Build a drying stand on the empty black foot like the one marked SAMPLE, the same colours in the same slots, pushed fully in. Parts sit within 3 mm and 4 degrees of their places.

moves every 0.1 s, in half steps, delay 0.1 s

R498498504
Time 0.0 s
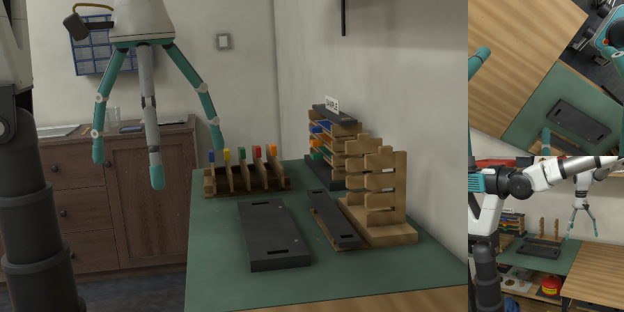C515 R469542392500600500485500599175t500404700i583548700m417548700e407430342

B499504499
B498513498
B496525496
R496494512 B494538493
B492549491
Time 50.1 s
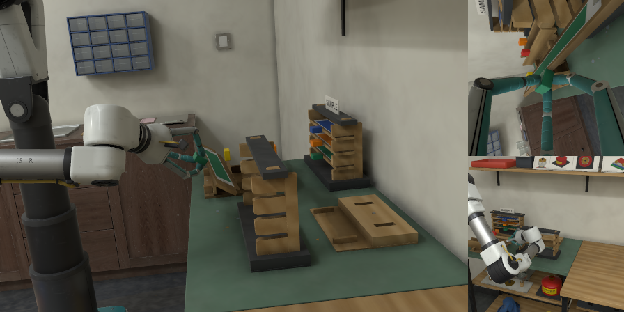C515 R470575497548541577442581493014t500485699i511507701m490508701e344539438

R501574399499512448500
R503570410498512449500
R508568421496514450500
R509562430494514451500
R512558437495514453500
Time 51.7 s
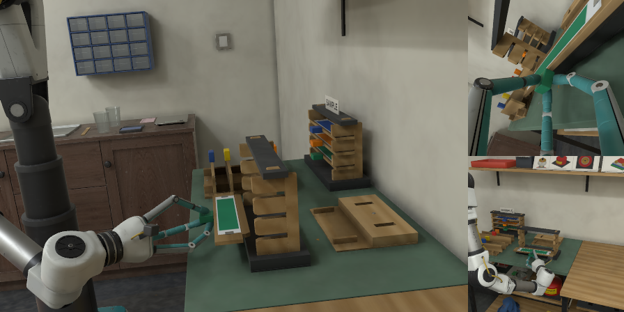C515 R474596468573509567494600494014t500485699i511507701m490508701e350553461

R528494506506498501500
R540496507
R553496508
R560496508
R563496509
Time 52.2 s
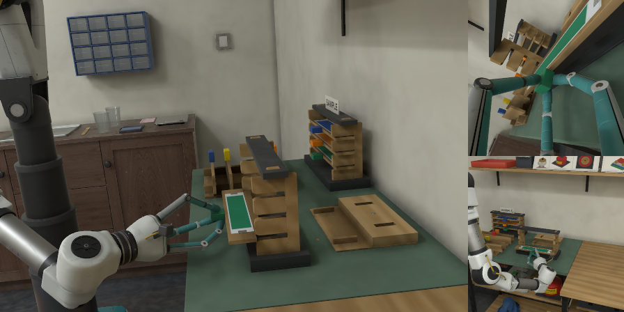C515 R484595469573507568493600497014t500485699i510507701m490508701e358553460

R555498507
R549496506
R538496506
R529496505
R522496505
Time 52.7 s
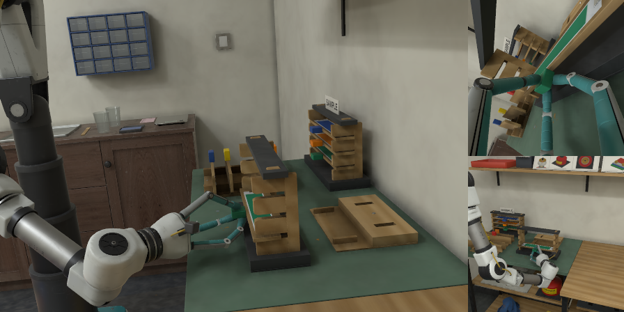C515 R492595470573507568493600497014t500485699i510507701m490508701e366554459

R516498502
hold
hold
R499496503
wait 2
Rt500485500i507504500m493504500
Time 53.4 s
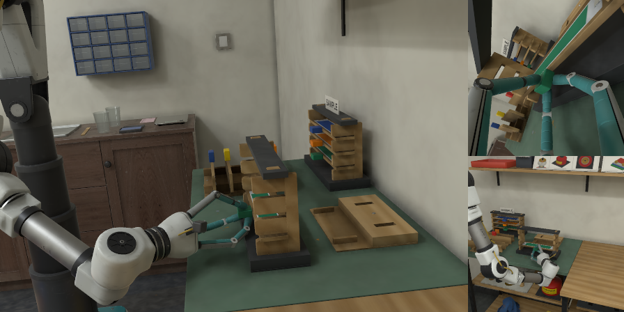C515 R494595470573507568493600497014t500485699i510507701m490508701e368554459

Rt500487499i511506500m489506500
Rt500488498i514509500m486509500
Rt500492500i508506501m493506501
Rt500499501i497499500m503499500
Rt500502501i490495500m507496500
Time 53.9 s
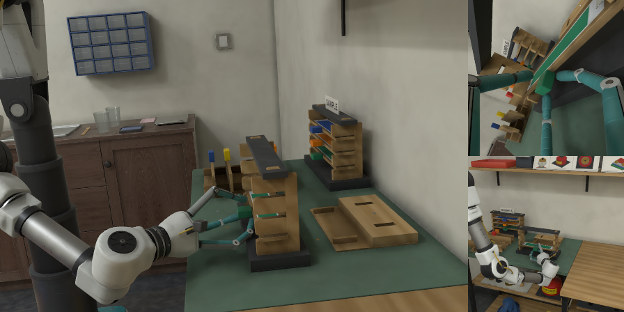C515 R494595470573507568493600497042t500470698i522513701m478515701e368554459

Rt500504501i485493500m507495500
Ri492496500m503497500
Ri499498499m501498499
Ri506501498
Ri510502498
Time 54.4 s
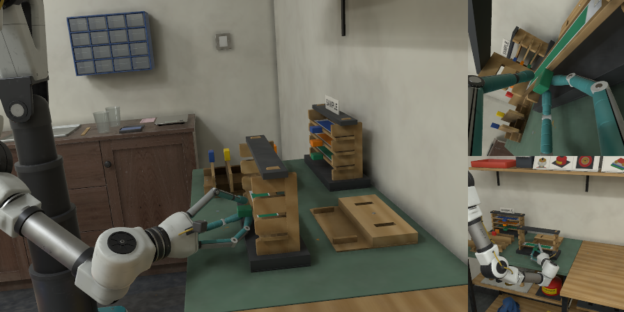C515 R494595470573507568493600497025t500473699i510508700m486510700e368554459

Ri512503498
Ri508502500
Ri499500501
R496498501t500502500i499502501m493503499
R488498500
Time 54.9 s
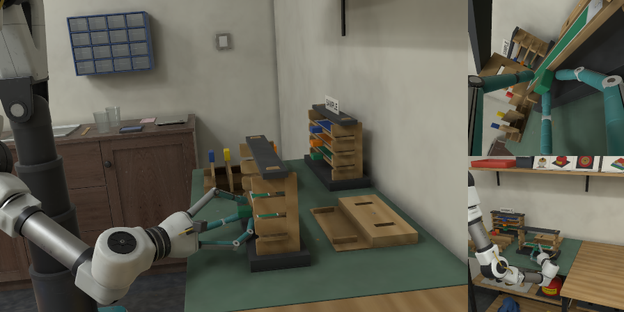C515 R494595470573507568493600497032t500474699i520511699m484510700e368554459

R477496501501500502500
R457494504502498503500
R440488511503496508500i501501500e445498500
R435472533502492518500
R440456558505490530500
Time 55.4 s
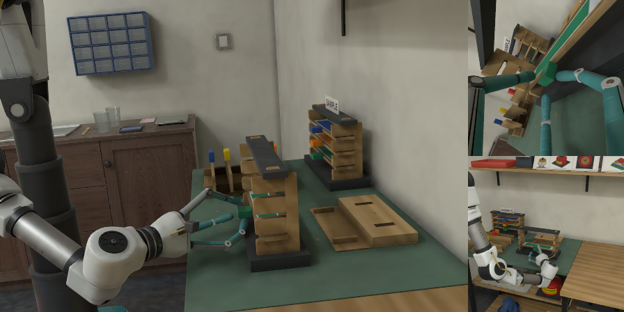C515 R488595471572509569490600498037t500475699i521512699m479513699e360553459

R457440583506486542500
R471430602507484548500
R488424613505484552500
R501422621506484553500
R513424625504486557500
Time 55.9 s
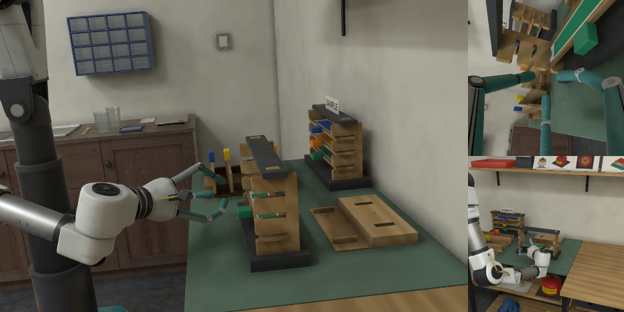C515 R481584488560525576462593499037t500475699i521512699m479513699e351547449

R521426627503488560500e583460419
R533432627499490565500e621458426
R540438627497490569500e654458442
R549444626494492571500e677462468
R555452624491494570500
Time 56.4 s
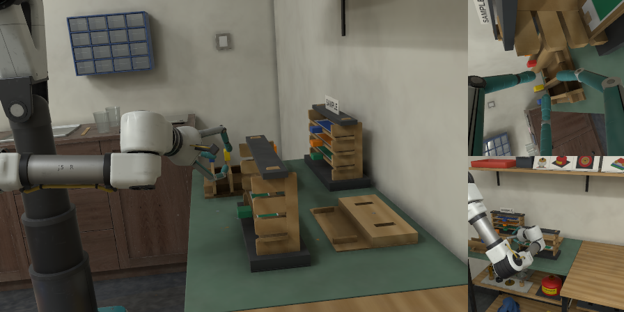C515 R486571516536547581425565495037t500475699i521512699m479513699e374540435

R559466624491496566500
R566480622489498560500
R571494623487498554500
R576502623486500548500
R580512622485500543500
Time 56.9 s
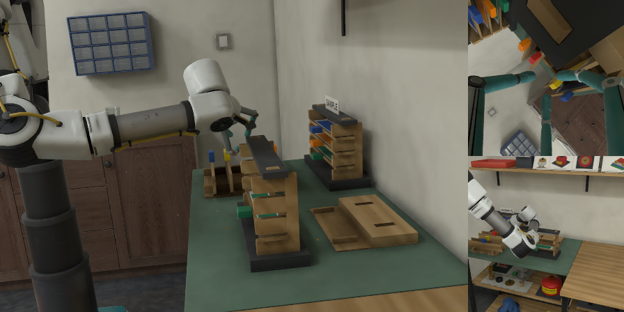C515 R497569537513561578406533491037t500475699i521512699m479513699e410536447

R582516618484502541500
R581520612485502539500
R575520604484502534500
R560516585487502528500
R543510562490502518500
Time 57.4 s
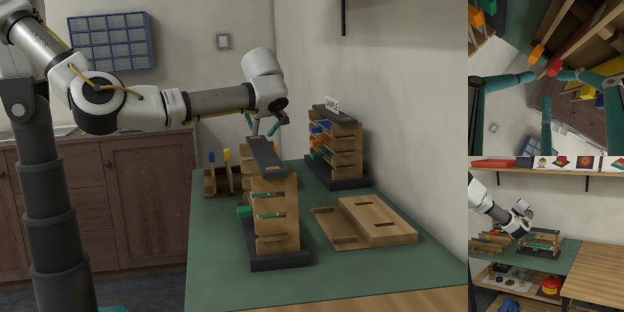C515 R514574560494569572401503489037t500475699i521512699m479513699e436527471

R524504537
hold
R502500506498500501500
hold
R498498501
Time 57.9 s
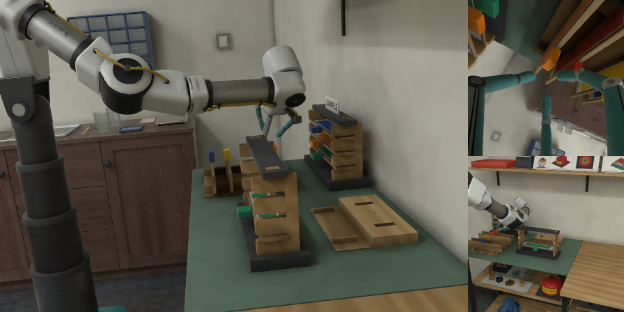C515 R517575564491570571401498490037t500475699i521512699m479513699e441523478

hold
hold
R498508501
R498520501
R498538501
R498550501499502498500
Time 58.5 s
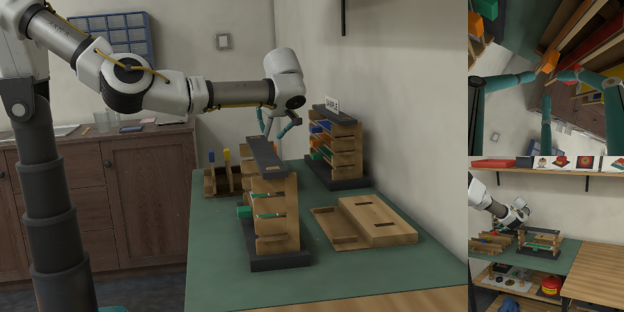C515 R517578564491570571401498490037t500475699i521512699m479513699e441524478

R497548502
R497538502
R497522502
hold
hold
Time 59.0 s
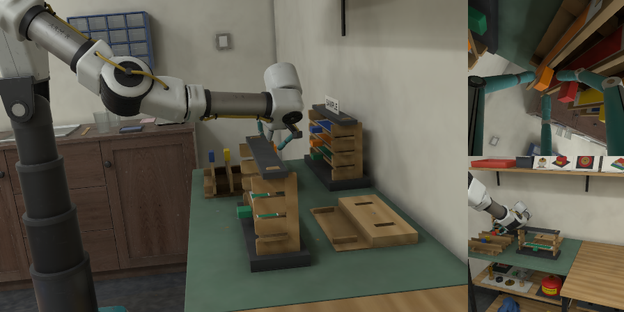C515 R517585564492571570400498491037t500475699i521512699m479513699e440525480

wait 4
R497498499
hold
hold
hold
Rt500513500i490494500m510494500
Rt500520496i488493500m512493500
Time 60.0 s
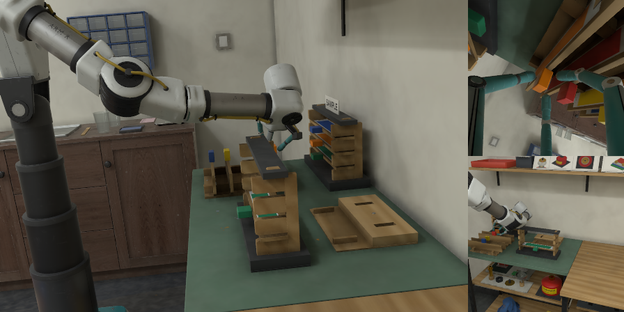C515 R517586564492571570400498491032t500478699i520511699m480512699e440525480

Rt500521495
Rt500523492i492494499m509492499
Rt500525491i489489498m511486498
Rt500526489i487484496m512480496
Ri485479494m512474494
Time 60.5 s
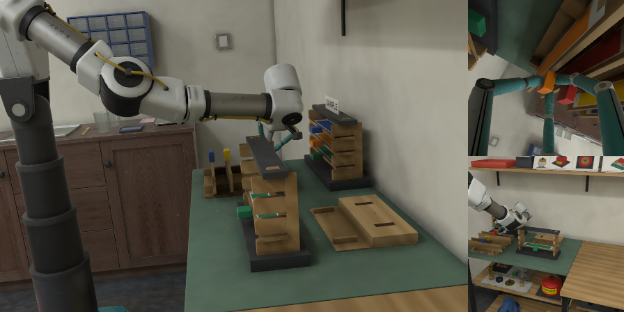C515 R517586564492571570400498491016t500489698i511511702m490513702e440525480

Ri485474490m512471490
Rt500526489i489472490m510472491
hold
hold
R498488501
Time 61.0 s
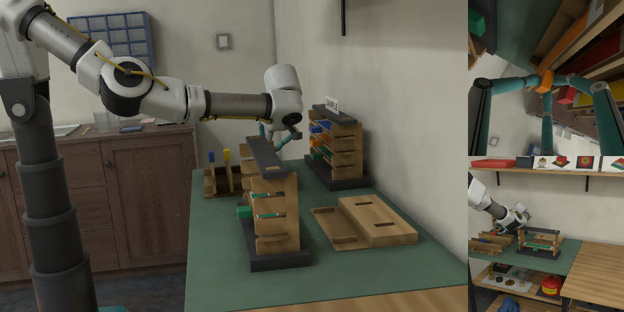C515 R517586564492571570400498491013t500485699i509507701m490508702e440525480

R498476501e504498502
R498448501
R497424502
R490402495502500496500
R478390488505498490500
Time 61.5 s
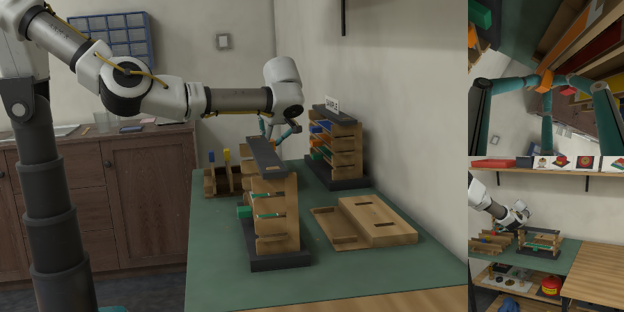C515 R517578564492571570400498491013t500485699i509507701m490508702e440524477

R455394475508496480500
R427404464514494470500
R400428453516494463500e396556389
R381450446519494456500
R370474440518494455500
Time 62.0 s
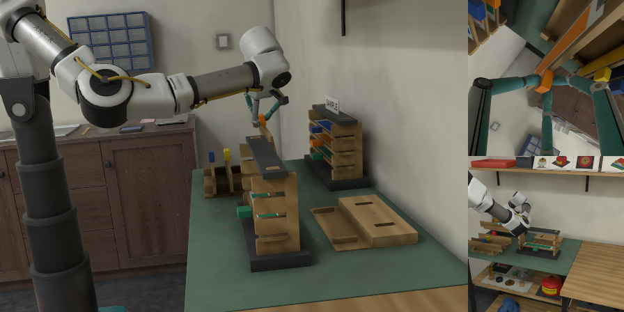C515 R507560558503567575402516489013t500485699i509507701m490508702e425531458

R365492436517494453500
R366510430516494451500
R370522425516496451500e305526403
R380530416513498451500e297512416
R393534405510500450500e296500433
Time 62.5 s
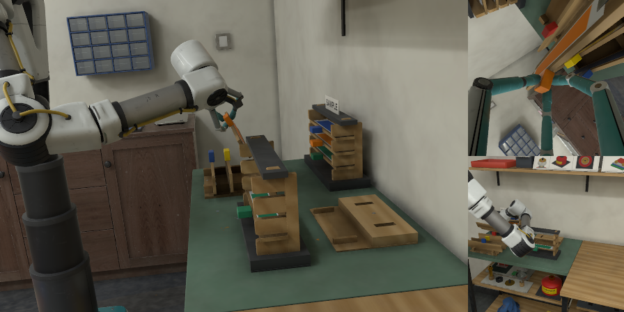C515 R482560545521554581413548490013t500485699i509507701m490508702e390539438

R410536392509500448500e302490450
R427538381508502450500e312490475
R447540372508502450500e327496503
R466544367505506449500e352506530
R485550364504506447500e384518552
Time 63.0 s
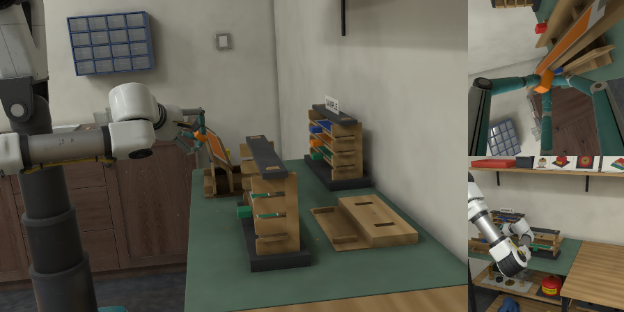C515 R468566523537539584434575494013t500485699i509507701m490508702e354538434

R498554362502508448500e416528565
R508556363502510448500
R512556365500510450500
R516554368499512448500
R518552371498514449500
